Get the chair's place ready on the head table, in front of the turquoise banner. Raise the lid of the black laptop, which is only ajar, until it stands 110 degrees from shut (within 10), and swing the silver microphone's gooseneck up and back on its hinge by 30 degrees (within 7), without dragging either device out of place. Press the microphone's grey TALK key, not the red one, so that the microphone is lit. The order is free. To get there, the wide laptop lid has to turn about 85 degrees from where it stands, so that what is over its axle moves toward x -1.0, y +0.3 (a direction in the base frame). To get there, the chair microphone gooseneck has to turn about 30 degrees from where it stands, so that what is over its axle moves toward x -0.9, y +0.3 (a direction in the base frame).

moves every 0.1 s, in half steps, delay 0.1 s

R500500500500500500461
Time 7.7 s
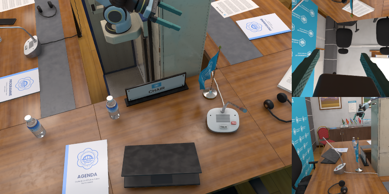C554 R521657459589544490514494599080e402596522

R502504498502500500500
R507512495504502501500
R514526488510506501500
R521542480518510502500
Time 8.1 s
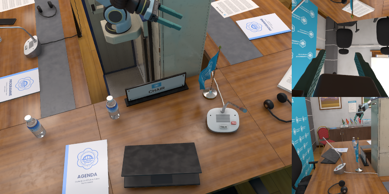C554 R522659458589544490515492599052e403596521

R528556473522512503500
R532566468526514503500e555492436
R535568466528516502500e555498431
R535568464528516502500e541512417
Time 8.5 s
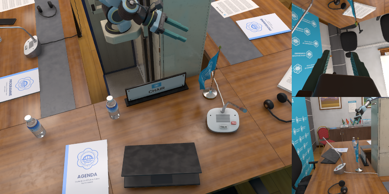C554 R528671452587547490525475594041e412594509

R535570464528516502500e526526405
R537574462530516504500e523536398
R537576462530516504500e520548396
R533568466526516503500
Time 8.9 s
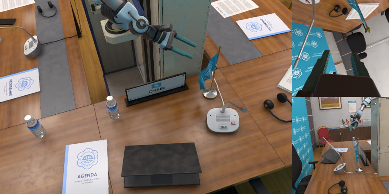C554 R536688444586551491535456583041e418600489

R528556473522514503500
R518538482516510502500
R511522489510506501500
R505508495
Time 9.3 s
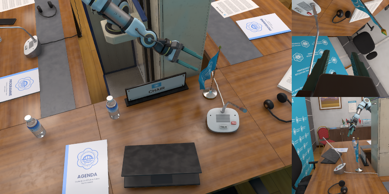C554 R541699439584554491543445572041e421610472

hold
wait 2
R500498502
hold
R502498498502502500500
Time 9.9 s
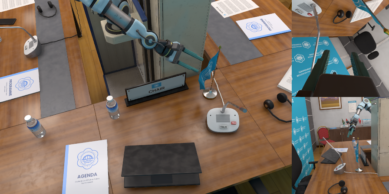C554 R542700438584554491543445571041e421611470

R505498493506504499500e499508490
R510498485508508497500
R513500477513512496500
R517500474519514494500e492534467
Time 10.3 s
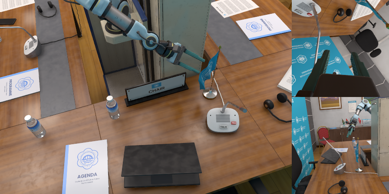C554 R543700436584553490545441566041e421613468

R520502468523518495500e489544460
R523504465527522493500e488554454
R523506463529522494500e488562450
R523510459535524494500e489570448
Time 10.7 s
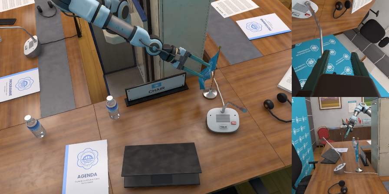C554 R548701429585552488551428548041e419622460

R523516459539526493500e495574449
R523522459543528493500e496580449
R521528460547528496500e500586452
R519536464551528496500e502592456
